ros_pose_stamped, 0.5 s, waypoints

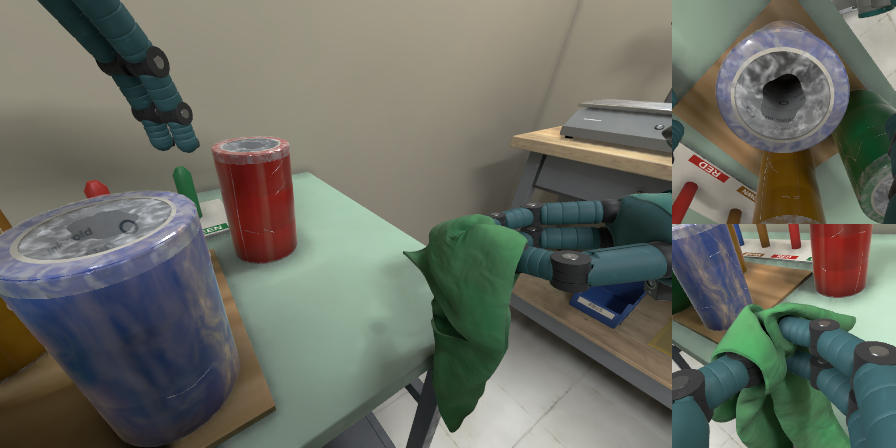R 382 -139 135, 33 91 -27, 92 -38 -13, 0, tips 0 -10 144, 12 5 145, -12 5 145. L 351 138 221, 0 0 -100, -96 28 0, 126, tips 0 75 146, 12 -74 146, -12 -74 146. Base. Head -2 30. Camera 199 -3 265, 87 -3 -50, -3 -100 0
right_pose: {position: {x: 0.3815, y: -0.1390, z: 0.1355}, orientation: {x: -0.682, y: -0.410, z: -0.472, w: 0.380}}
right_gripper: {position: 0.0000}
right_thumb: {thumb_x: 0.0000, thumb_y: -0.0101, thumb_z: 0.1442}
right_index: {index_x: 0.0115, index_y: 0.0046, index_z: 0.1450}
right_middle: {middle_x: -0.0115, middle_y: 0.0050, middle_z: 0.1452}
left_pose: {position: {x: 0.3507, y: 0.1377, z: 0.2212}, orientation: {x: 0.602, y: -0.799, z: 0.000, w: 0.001}}
left_gripper: {position: 0.1261}
left_thumb: {thumb_x: 0.0000, thumb_y: 0.0752, thumb_z: 0.1458}
left_index: {index_x: 0.0115, index_y: -0.0743, index_z: 0.1463}
left_middle: {middle_x: -0.0115, middle_y: -0.0737, middle_z: 0.1461}
base: {forward: 0.0000, left: 0.0000, turn_left: 0.000}
head: {pan: -0.035, tilt: 0.523}

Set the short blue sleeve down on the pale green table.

right_pose: {position: {x: 0.3818, y: -0.1386, z: 0.1353}, orientation: {x: -0.682, y: -0.409, z: -0.472, w: 0.381}}
right_thumb: {thumb_x: 0.0000, thumb_y: 0.0166, thumb_z: 0.1278}
right_index: {index_x: 0.0115, index_y: -0.0148, index_z: 0.1342}
right_middle: {middle_x: -0.0115, middle_y: -0.0164, middle_z: 0.1336}
left_pose: {position: {x: 0.3520, y: 0.1375, z: 0.1933}, orientation: {x: 0.599, y: -0.801, z: 0.000, w: 0.001}}
left_gripper: {position: 0.1212}
left_thumb: {thumb_x: 0.0000, thumb_y: 0.0707, thumb_z: 0.1458}
left_index: {index_x: 0.0115, index_y: -0.0688, index_z: 0.1473}
left_middle: {middle_x: -0.0115, middle_y: -0.0677, middle_z: 0.1470}
base: {forward: -0.0007, left: 0.0003, turn_left: 0.000}
